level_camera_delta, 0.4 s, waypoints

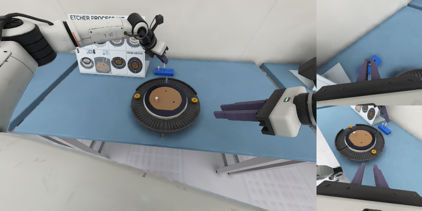R 219 300 205, -42 77 49, 76 0 64, 33. L 37 324 571, 43 76 48, 75 0 -66, 9. Camera 414, 0 79 61, 100 0 0

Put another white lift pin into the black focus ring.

R500500500 L500457354500484501491
